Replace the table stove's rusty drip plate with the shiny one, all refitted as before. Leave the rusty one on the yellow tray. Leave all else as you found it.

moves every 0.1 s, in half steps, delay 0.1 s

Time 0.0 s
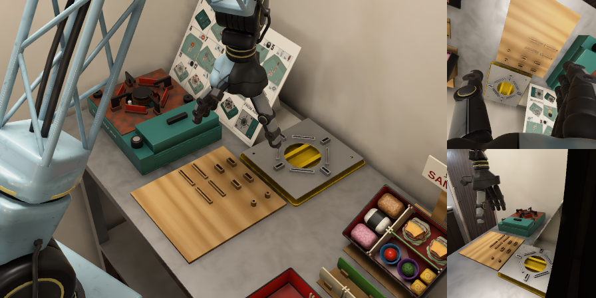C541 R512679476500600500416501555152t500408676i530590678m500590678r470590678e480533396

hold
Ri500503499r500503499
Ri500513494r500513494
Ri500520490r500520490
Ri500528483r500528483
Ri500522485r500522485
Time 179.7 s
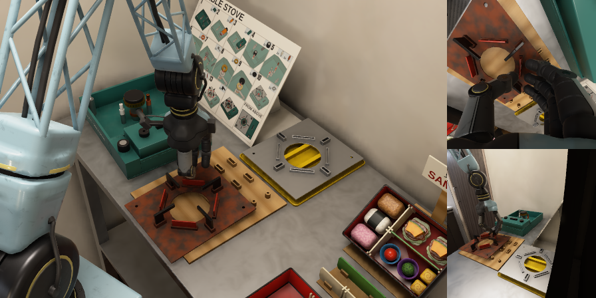C541 R485713477505600507512493599011t500481676i530516678m500516678r470517678e464541423

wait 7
R502516500502500498500
R502534500
R502542502
R504540503
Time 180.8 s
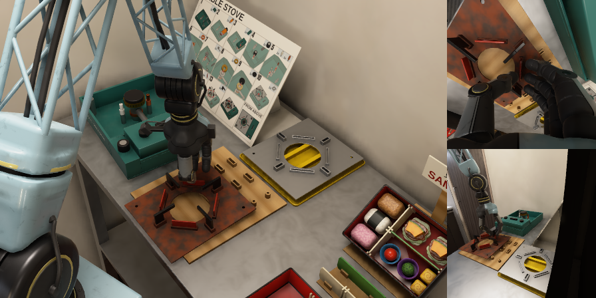C541 R485718478506600507512492599011t500481676i530516678m500516678r470517678e465543426

R502530500
R500520500
R500510500
hold
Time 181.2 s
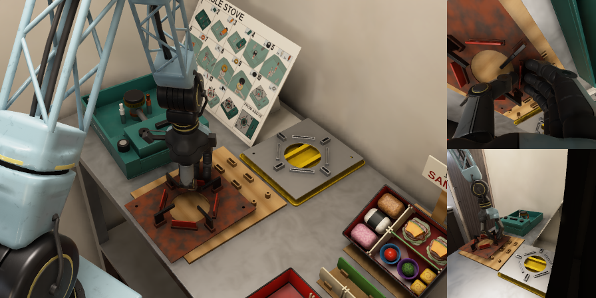C541 R486724478506600507512492599011t500481676i530516678m500516678r470517678e466548431

hold
Rt500501500i500499500m500499500r500499500
Rt500504500i500496500m500496500r500496500
hold
Rt500504500i500496500m500496500r500495500
Rt500504500i500496500m500496500r500495500
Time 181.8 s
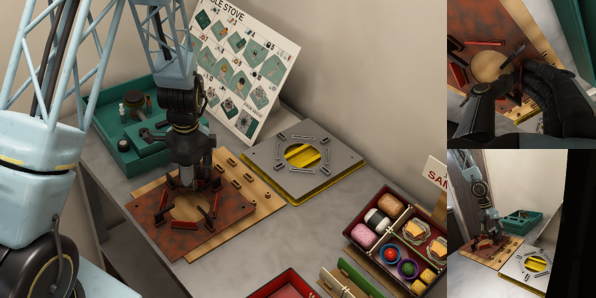C541 R486724478506600508512492599005t500484676i530513678m500513678r470513678e466548431

Rt500504500i500496500m500496500r500495500
Rt500504500i500496500m500496500r500495500
Rt500501500i500500499m500500499r500500499
Rt500504498i500499499m500499499r500499499
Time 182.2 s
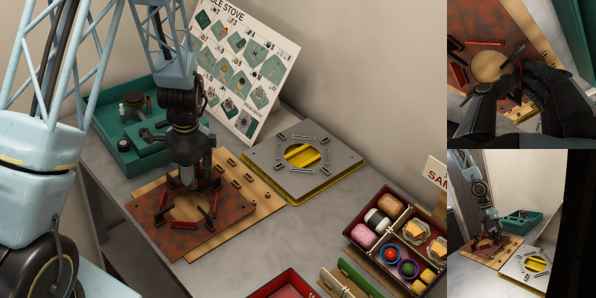C541 R486724478506600508512492599000t500486676i530510678m500510678r470509679e466548431

Rt500507496i500498498m500498498r500498498
R500498500i500497499m500497499r500497499
R500488500i500496499m500496499r500496499
R500480498
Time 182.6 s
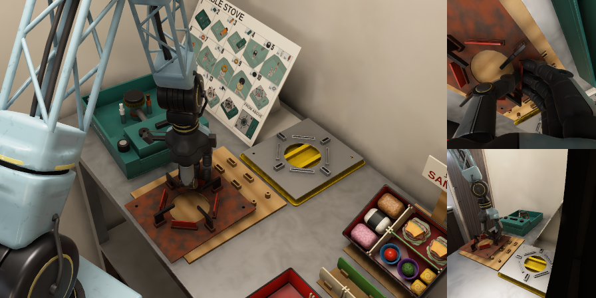C541 R486723478506600508512492599000t500488675i530510677m500510678r470510678e466548431

R498472498t500506498
R498472498i500497499
R498482500
hold
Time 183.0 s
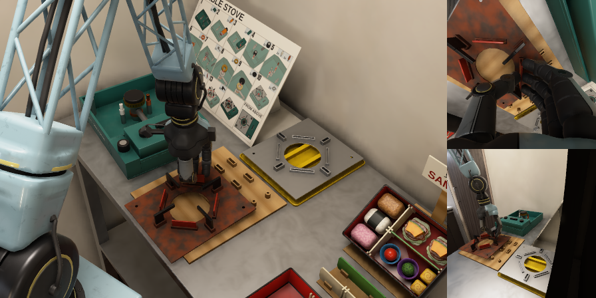C541 R485718477506600508512492599000t500487675i530510678m500510678r470509678e465544427

hold
hold
R508476501
R518458504500504500500
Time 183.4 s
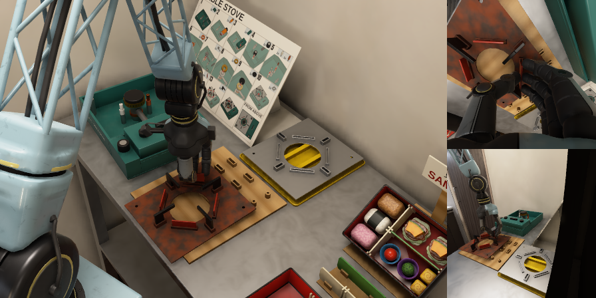C541 R485717478506600507512492599000t500487675i530510678m500510678r470509678e465544427

R531462510498524500500
R543480514498548500500
R556494520498564500500
R570498522496572499500
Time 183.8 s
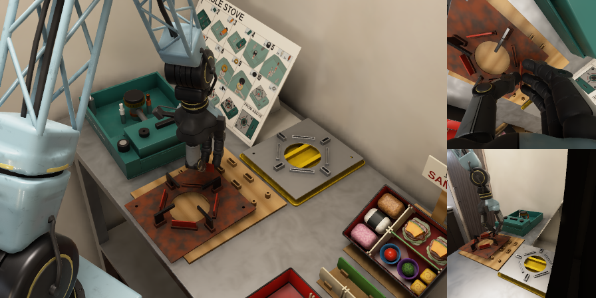C541 R493711480507600505536493593000t500487675i530510678m500510678r470509678e464541423

R575500524496574499500
R575502524498574500500
R575500524498572498500
R575500524498572498500
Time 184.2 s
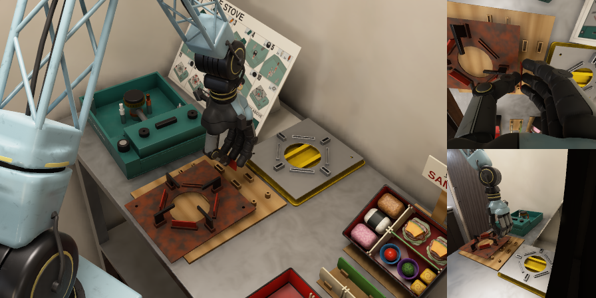C541 R509711485508600498580495560000t500487675i530510678m500510678r470509678e463547431

R573500524498572498500
R573500524498572498500
R572500522498572500500
R570500522498572500500
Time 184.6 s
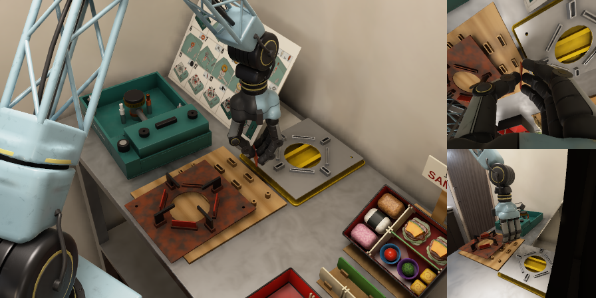C541 R526710490506600492599495509000t500487675i530510678m500510678r470509678e465555440

R576500522498572500500
R583500525500572500500
R583502527500572502500
R575502530500572502500
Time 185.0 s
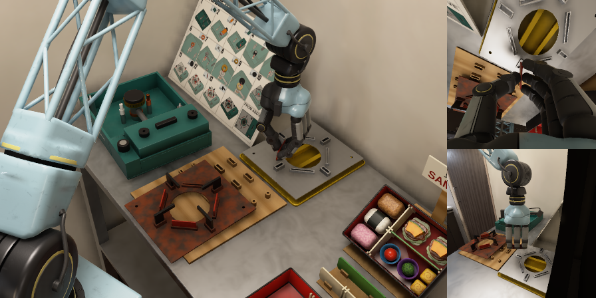C541 R542710495500599489589495455000t500487675i530510678m500510678r470509678e470566448

R559500538500572500500
R546500545500574500500
R535500555502574502500
R526500564502572502500
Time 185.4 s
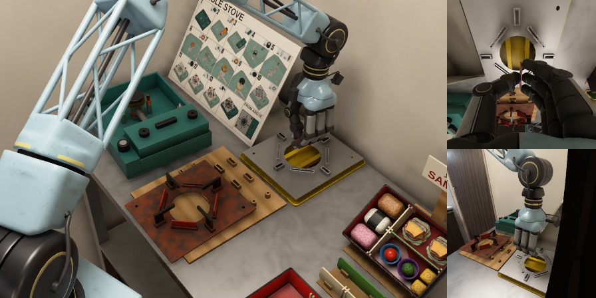C541 R555710506492599491546496411000t500487675i530510678m500510678r470509678e478583456

R517500571502572502500
R510502572502570500500
R506510559502556500500
R503520541502538500500
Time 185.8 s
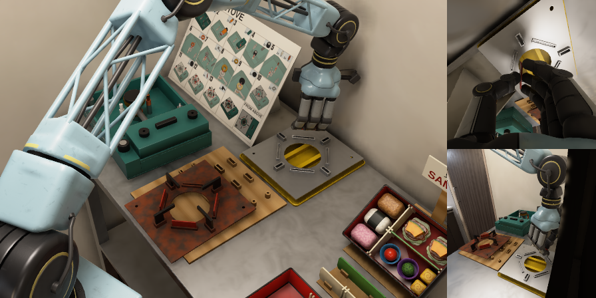C541 R558711520488599496498496400000t500487675i530510678m500510678r470509678e481594461

R503524521502520500500
R501524506
R502514498
R500508498
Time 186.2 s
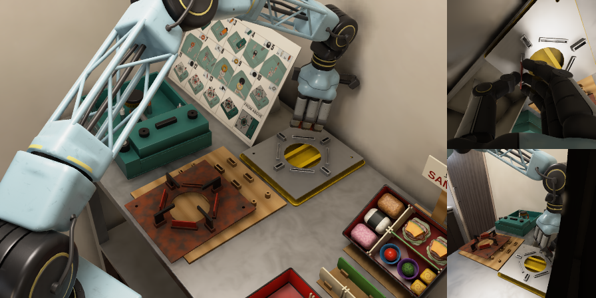C541 R558716523488599498489497401000t500487675i530510678m500510678r470509678e482598462

hold
hold
hold
R500504498
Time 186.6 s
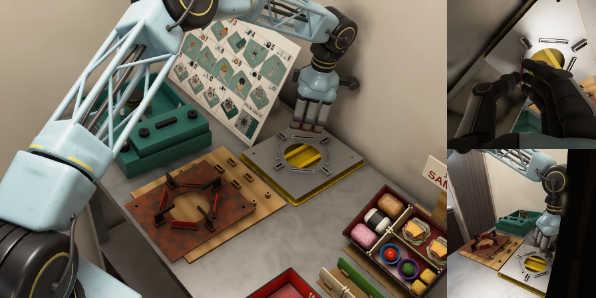C541 R558716523488599498489497401000t500487675i530510678m500510678r470509678e482598462

R500508498498500500500
R501510496
R501510496
R499510496498502500500
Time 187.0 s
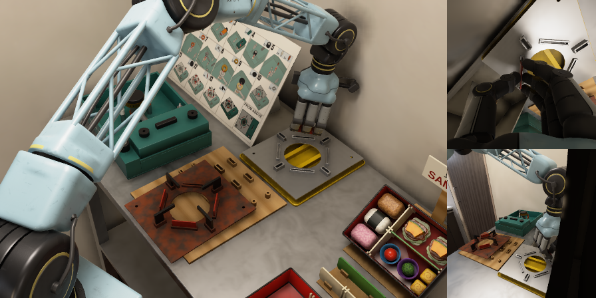C541 R558718522488599497489496401000t500487675i530510678m500510678r470509678e482599462

R498510498
R500510500
R500510500
R502508498
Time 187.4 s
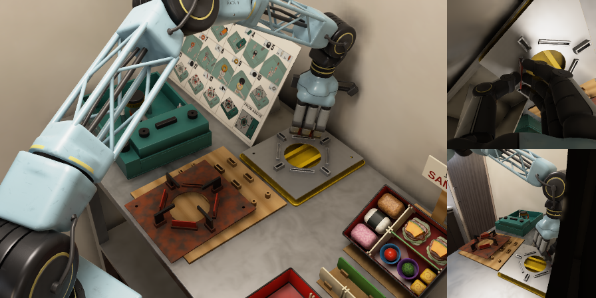C541 R558720522488599496488495401000t500487675i530510678m500510678r470509678e483601463

R506504499
R504504499499500492500
R496506499499500480500
R490506503497498477500
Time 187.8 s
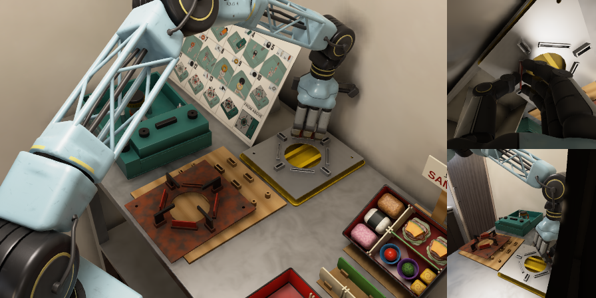C541 R559722522492600496488495401000t500487675i530510678m500510678r470509678e482601463

R492502501
R498504498
hold
hold
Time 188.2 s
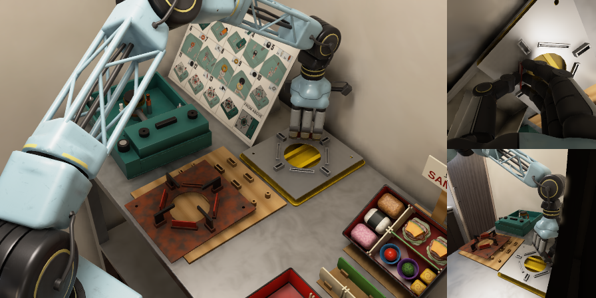C541 R558723522500600495488495401000t500487675i530510678m500510678r470509678e475600465

R500500502
Ri500498499
Rt500503499i500499500m500498499r500498499
Rt500499500i500499500m500501500r500501500
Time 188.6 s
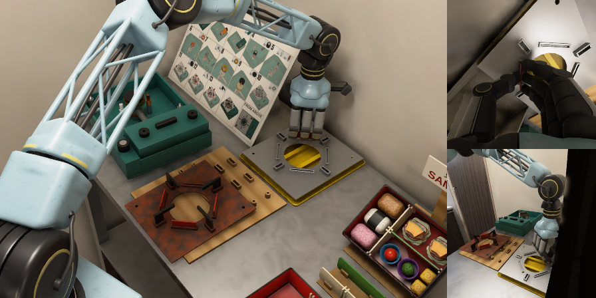C541 R558723522500600495488495401000t500487675i530510678m500510678r470509678e475600466

Ri500501500
Rt500499500m500501500r500501500
Rt500499500i500501500m500501500r500501500
Rt500498500i500502500m500502500r500502500
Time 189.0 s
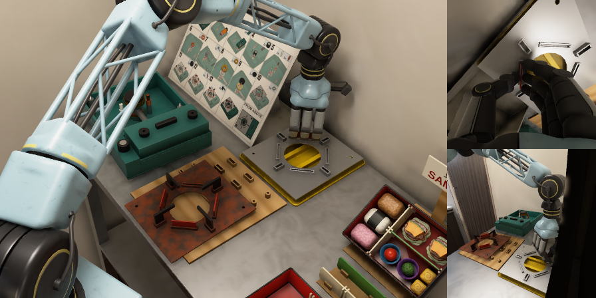C541 R558723522500600495488495401002t500486676i530511678m500511678r470511678e475600466

Ri500502500m500502500r500502500
Ri500502500m500502500r500503500
Ri500502500m500502500
Rr500502500
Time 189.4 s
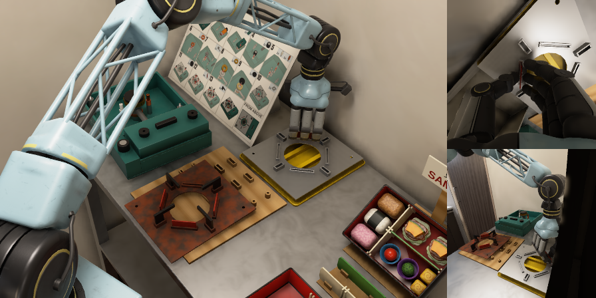C541 R558723522500600495488495401006t500484676i530513678m500513678r470513678e475600465

R500492500
R500482500t500499500i500501500
R500470500
R500462500
R493464493t500498500i500502500m500502500r500502500
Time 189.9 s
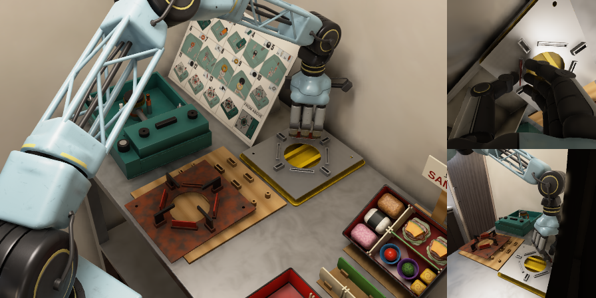C541 R558719522500600495488495401008t500483676i530514678m500514678r470514678e474598465

R482470481
R463480461i500502500m500502500
R443490442502500498500
R430498432
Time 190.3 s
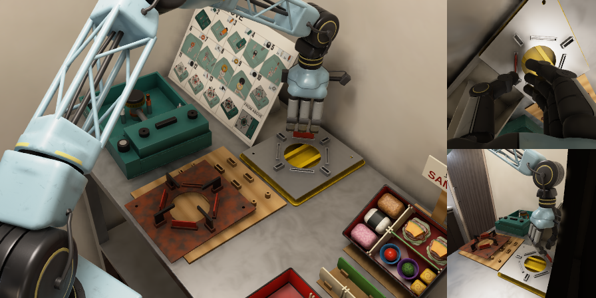C541 R554713518500600495488495401011t500482676i530516678m500516678r470516678e470589463

R427498426500500498500e440436480
R427500426
R425500425
R427498426500500498500
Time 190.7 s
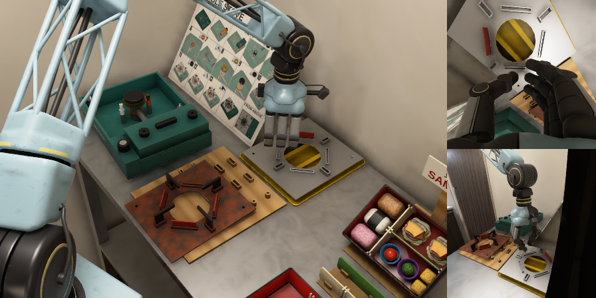C541 R538713503501600497488497401012t500482676i530517678m500516678r470516678e457574458

R427498426
R427498426
R427500428500500500500
R427500426
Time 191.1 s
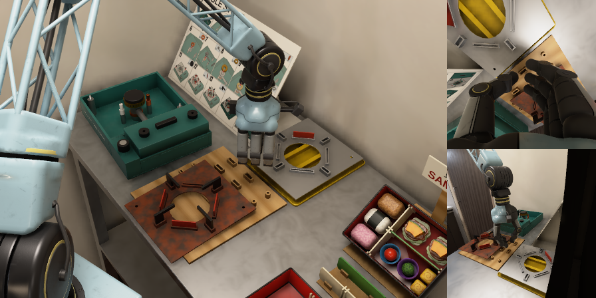C541 R522712486503600498488499401012t500482676i530517678m500516678r470516678e448561450

R427498426498500498500
R427500426
R427500426500500500500
R427500426500500500500
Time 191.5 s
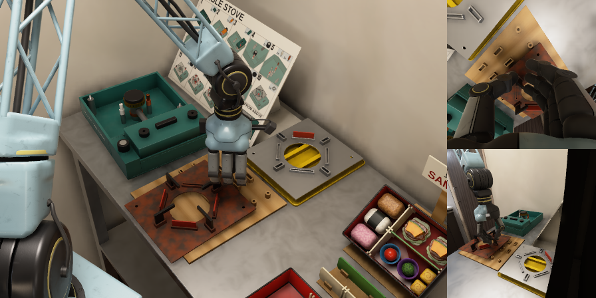C541 R504713468504600499489499401012t500482676i530517678m500516678r470516678e440548438

R429498426500500500500
R429500430500500500500
R434500433500500498500
R447504444
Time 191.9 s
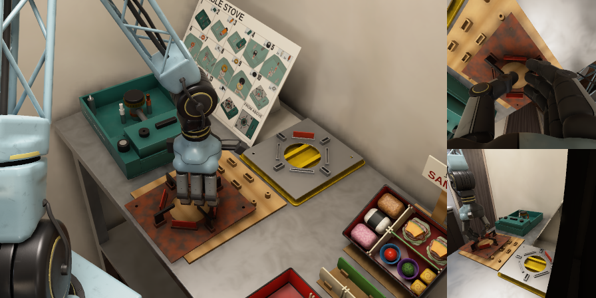C541 R488713453505600500489501401012t500482676i530517678m500516678r470516678e437540428

R463510463
R482510481
R495506493
hold
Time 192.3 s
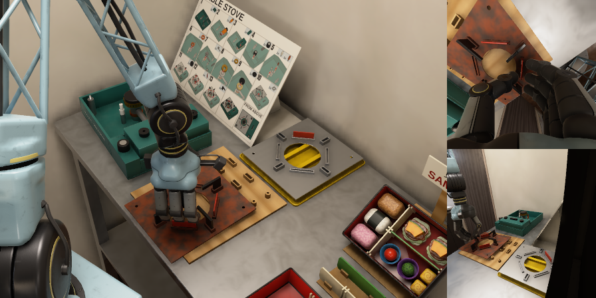C541 R481714446506600500489501401012t500482676i530517678m500516678r470516678e437538426

hold
R500502500
R498516500498500502500
R498532500497500504500
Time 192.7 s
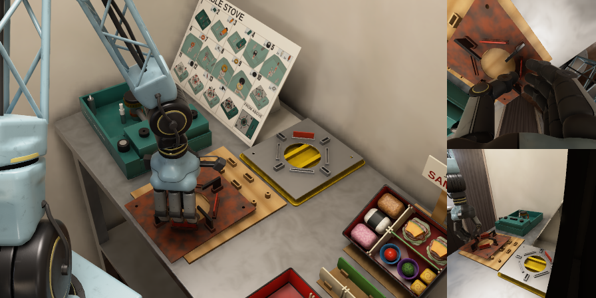C541 R481715446505600500489501401012t500482676i530517678m500516678r470516678e438540427

R500540502
R500540500
R500532500
R502520500
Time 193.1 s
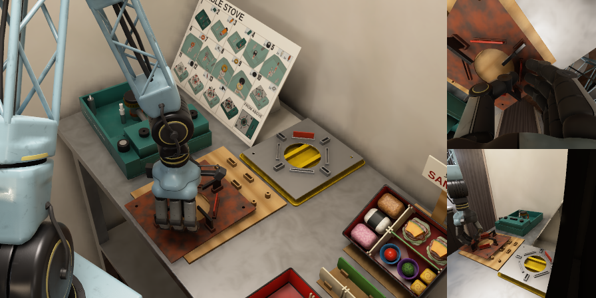C541 R481723446504600499489499401012t500482676i530517678m500516678r470516678e446545433

R502508500
hold
R500500500
Rt500502500i500498500m500498500r500498500
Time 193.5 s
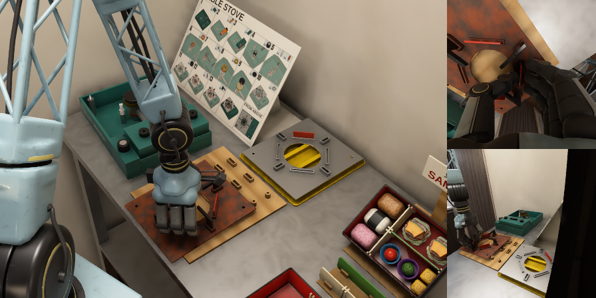C541 R481725446504600499489500401012t500482676i530517678m500516678r470516678e448545433

Rt500505500i500495500m500495500r500495500
Rr500495500
Rt500505500i500495500m500495500r500494500
Rt500505500i500495500m500495500r500494500
Rt500505500i500495500m500495500
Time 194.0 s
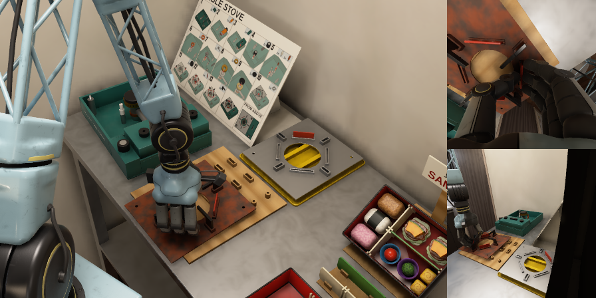C541 R481725446504600499489500401003t500486676i530512678m500512678r470511678e448545433

Rt500502499i500499499m500499499r500499499
Rt500505497i500499498m500499498r500498498
Rt500508496i500498498m500497498r500497498
hold
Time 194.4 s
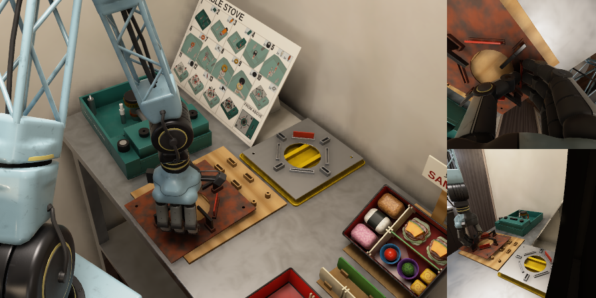C541 R481725446504600499489500401000t500487676i530511678m500510678r470510678e448545433

R500498500i500496499m500496499r500496498
R500490500
R498480500
R498472500
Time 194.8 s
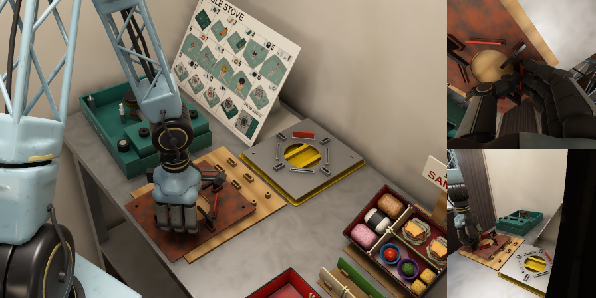C541 R481724446504600499489500401000t500488676i530511678m500510678r470509678e447545433

R498472500
R500484498
hold
R500500500
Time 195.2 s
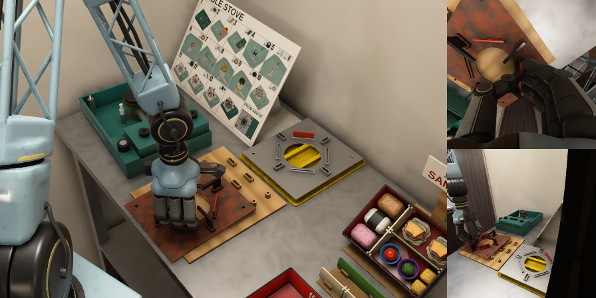C541 R481719446504600499489500401000t500488676i530510678m500510678r470509678e441542430

hold
R500496500
R506478503
R513460508
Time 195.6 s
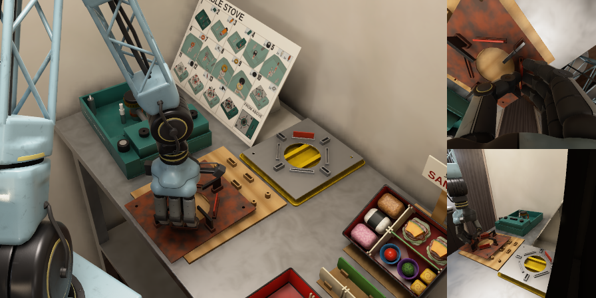C541 R481718446504600499489500401000t500488676i530510678m500510678r470509678e439541429

R537458523500500502500
R565470541499500506500
R586486554
R591496555499500506500
